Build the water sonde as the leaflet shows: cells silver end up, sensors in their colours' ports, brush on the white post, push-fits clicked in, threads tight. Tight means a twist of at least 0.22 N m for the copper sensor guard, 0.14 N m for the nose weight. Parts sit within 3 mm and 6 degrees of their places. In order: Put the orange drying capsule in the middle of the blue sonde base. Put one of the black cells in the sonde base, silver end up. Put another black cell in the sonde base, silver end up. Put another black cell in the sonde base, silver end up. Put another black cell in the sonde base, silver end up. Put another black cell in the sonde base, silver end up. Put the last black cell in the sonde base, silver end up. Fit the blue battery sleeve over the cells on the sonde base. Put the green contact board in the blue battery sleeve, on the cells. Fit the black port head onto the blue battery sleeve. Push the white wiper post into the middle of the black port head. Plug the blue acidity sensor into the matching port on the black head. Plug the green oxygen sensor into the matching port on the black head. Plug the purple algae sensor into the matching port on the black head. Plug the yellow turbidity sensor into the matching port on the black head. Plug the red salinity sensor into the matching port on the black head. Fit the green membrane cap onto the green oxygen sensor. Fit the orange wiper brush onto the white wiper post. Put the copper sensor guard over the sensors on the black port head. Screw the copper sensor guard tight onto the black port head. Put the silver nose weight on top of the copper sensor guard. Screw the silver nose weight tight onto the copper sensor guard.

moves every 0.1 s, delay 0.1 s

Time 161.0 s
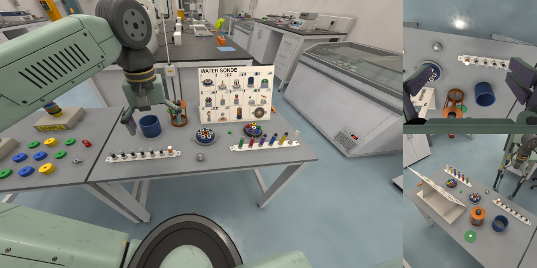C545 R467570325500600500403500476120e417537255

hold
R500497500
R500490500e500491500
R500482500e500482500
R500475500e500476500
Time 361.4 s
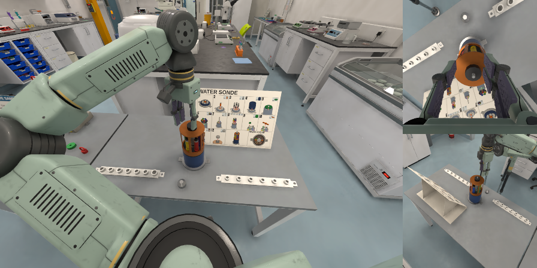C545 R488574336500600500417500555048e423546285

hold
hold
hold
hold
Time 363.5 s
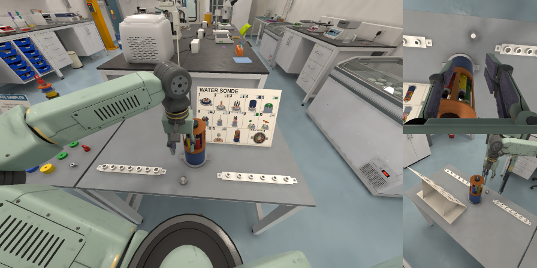C545 R484599324499600500400499493054e414548266

R495535488500482500500
R495536488500481500500
R495537488500482500500
R496542491501487500500
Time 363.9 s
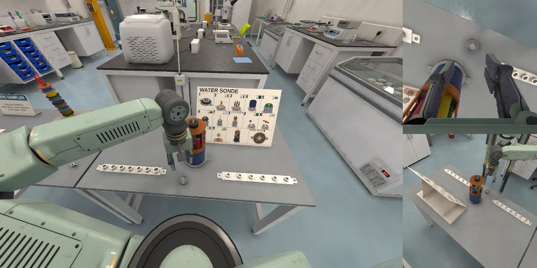C545 R481616318500600499407499463054e412551261

R498545495501493500500e495513499
R500537498500497500500e497511505
R500526499e497509504
R500513499e499505502
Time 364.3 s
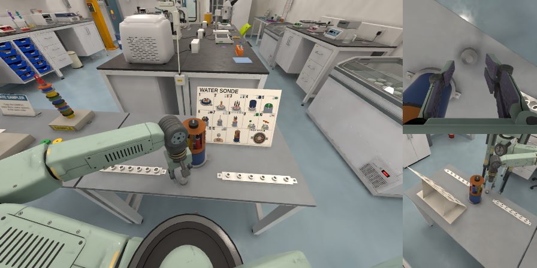C545 R481631317500600500410500457054e411557262

hold
hold
hold
R500507501
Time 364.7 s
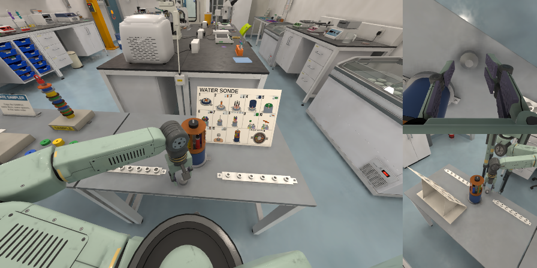C545 R481633317499600500410499457054e411557262

R501515502
R501518501
R500515500
R500511500
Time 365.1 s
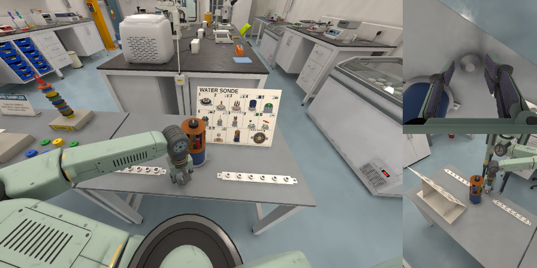C545 R481640317500600500410499457054e411560264

R500506500
R500503500
R500501500
hold
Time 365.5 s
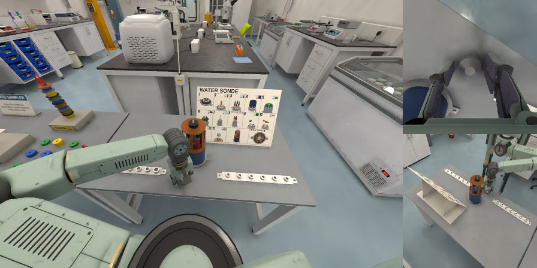C545 R481641317499600500410499457054e410560264

R500500500500500500460
R500500500500500500460
R500500500500500500460
R500500500500500500460
R500500500500500500460
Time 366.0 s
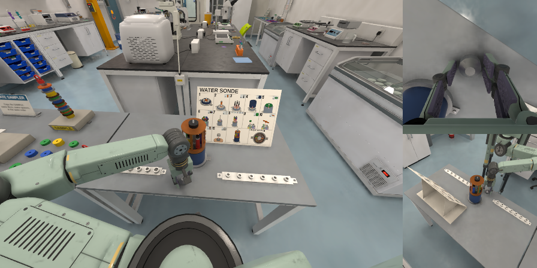C545 R481641317499600500410499457037e410560264

R500500500500500500490
R500500500500500500490
R500500500500500500490
R500498500
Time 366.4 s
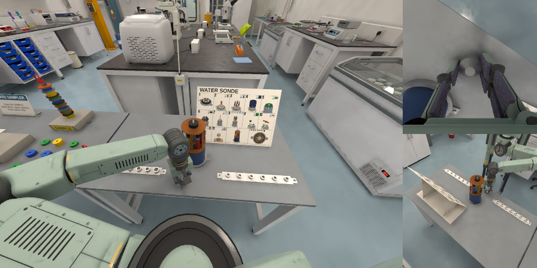C545 R481641317500600500410500457036e410560264

R500490500
R500479500
R500464500
R500451500
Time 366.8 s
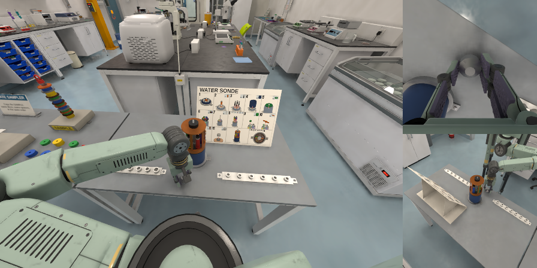C545 R481633317499600500410500457036e411556262

R500445500
R500444500
R499445500
R500443500
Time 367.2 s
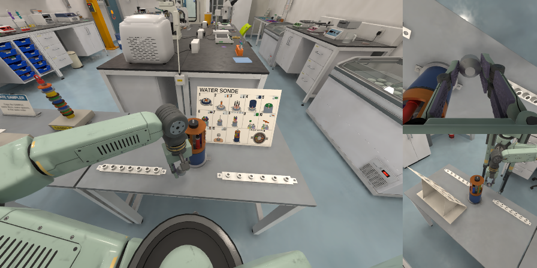C545 R481610317499600500410500457036e413548257

R500444501
R501447502500498499500
R503457506500493499500e507486506
R504469511500487500500e507490514
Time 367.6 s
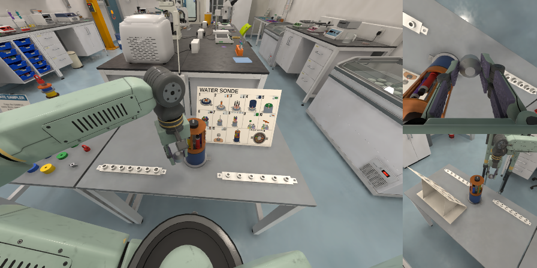C545 R481590317500600501411500455036e416541257

R505479515499483501500e508489517
R506485516500481500500e508492517
R506488516500481500500e505497518
R506489516500481500500e504501520
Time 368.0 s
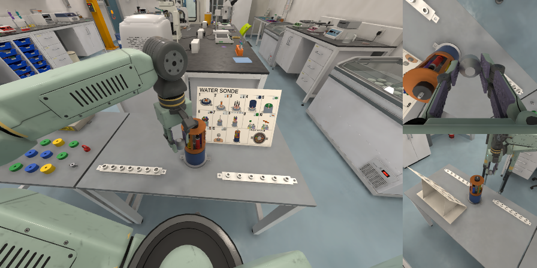C545 R484582323500600500424500435036e419538264

R506489516500481500500e505501520
R506489516501480500500e507496516
R506488516501481500500e508495515
R507489516500481500500e508497517
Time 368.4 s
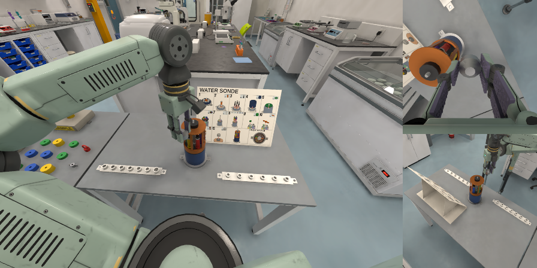C545 R486578330500600500445500416036e421537272

R506490516500481500500e509495515
R506491516500481500500e508496515
R506493515501481500500e507500516
R507495516501481500500e507499514
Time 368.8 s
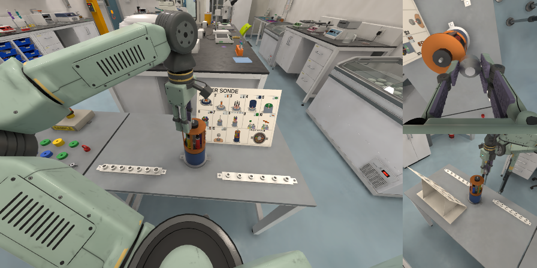C545 R489574337500600500470500405036e425536279

R506497516500481500500e508499514
R506497516500481500500e508501516
R506499516500481500500e508500514
R506500516501481500500e508496510
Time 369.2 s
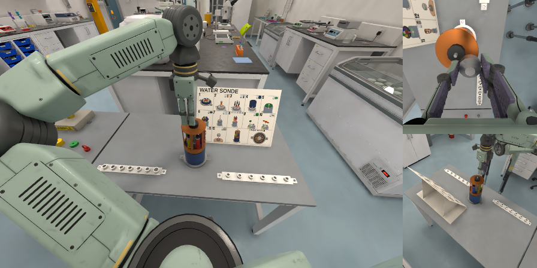C545 R491573343500600500497500400036e428536285

R505505513501484500500e505502511
R504509509501488500500e501511513
R502508505500494500500e499511509
hold
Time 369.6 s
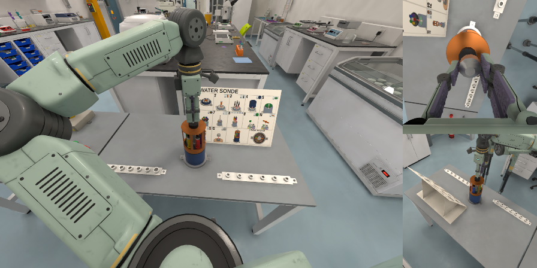C545 R493575348500600500518500402036e429539289

hold
hold
R500503501
R500505501
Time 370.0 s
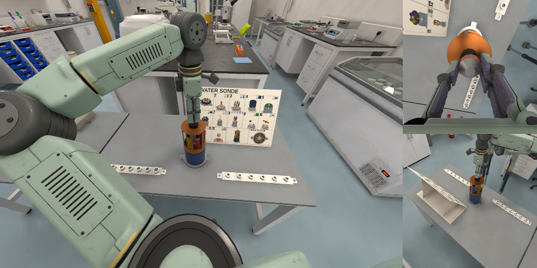C545 R493576348500600500518500402036e429539289

R500506501
R500505500
R500506500
R500506500
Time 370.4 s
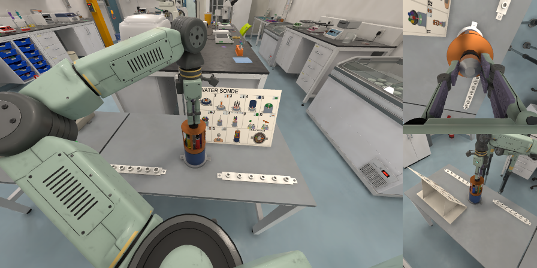C545 R493578348500600500518500402036e429540289

hold
hold
R500500500500511500500
R500500500500524500500
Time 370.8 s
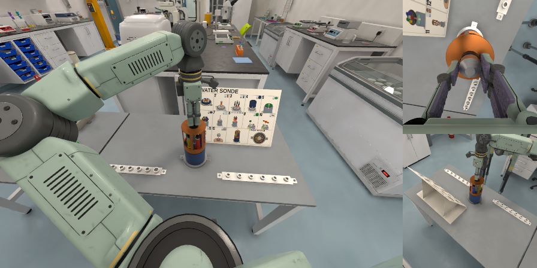C545 R493580349500600500513500401036e428541290

R500500500500538500500
R500501500500548500500
R500501500500552500500e499510506
R500501500500553500500e499506503
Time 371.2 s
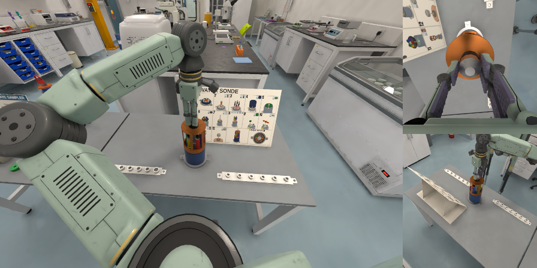C545 R493580349500600500461500408036e428547294

R499501500500553500500e500499499
R499501500500553500500e500500499
R499501500500553500500e500497498
R499501500500553500500e500501501
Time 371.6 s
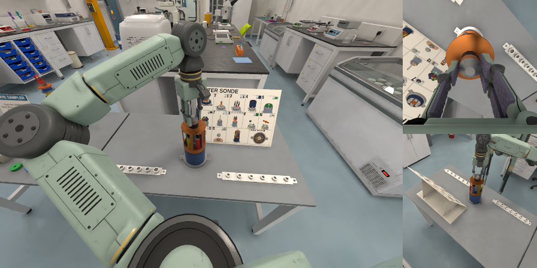C545 R493580349500600500405500469036e428547294

R499501500500553500500e500499500
R499501500500551500500
R499500500500540500500
R499500500500528500500
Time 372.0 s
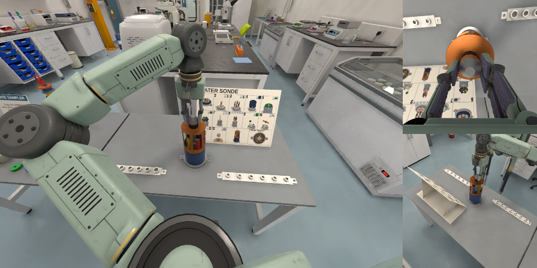C545 R493580349500600500405500531036e427550295

R499500500500514500500
hold
hold
R499501500500500500510
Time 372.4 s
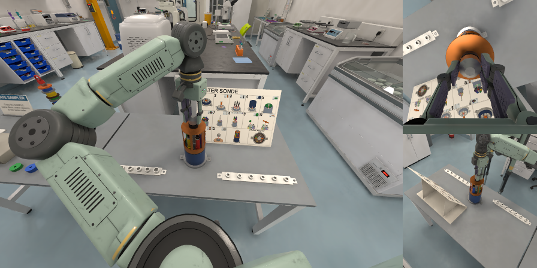C545 R493580349500600500412500548036e427552296

hold
hold
hold
R501500500500498500500
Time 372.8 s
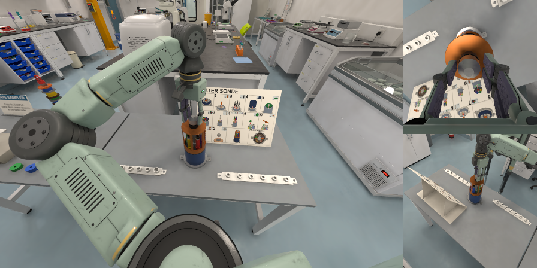C545 R493580349500600500412500548046e427552296

R500500500500488500500e501491496
R500500500500476500500
R500499500500461500500
R500500500500451500500
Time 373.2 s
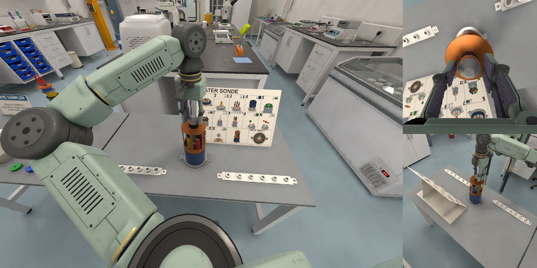C545 R493580349500600500402500519046e428548294

R500500500500445500500
R500500500500445500500e504475485
R500499500500446500500e503486492
R500499500500445500500e501494496
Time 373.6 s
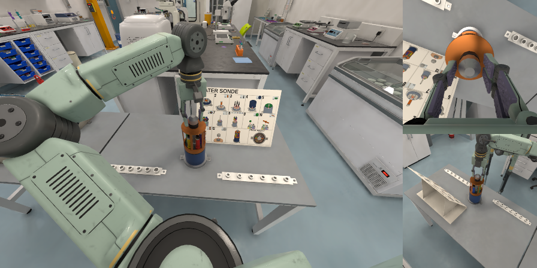C545 R493580349499600500417499444046e429539289

R500500500500445500500e500501500
R500500500500444500500e499502500
R500500500501445500500e500500499
R500500501501444500500e499501500
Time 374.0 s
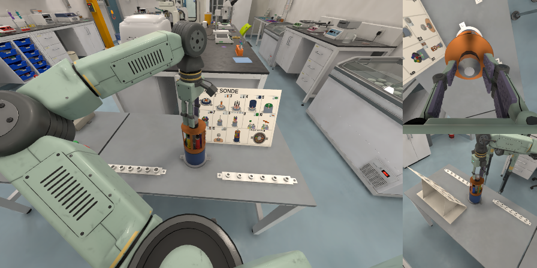C545 R493580348500600499471499404046e429539289

R500501500500444500500e500499500
R501500500500446500500e500500501
R500500500500445500500e500501501
R500500500500445500500e500499499
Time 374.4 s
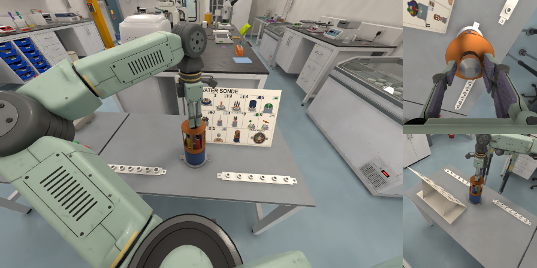C545 R493580349500600500548500412046e429539289

R500500500500444500500e500501500
R500500500500444500500e500499499
R500500500500444500500e500500500
R500500500500445500500e500500500
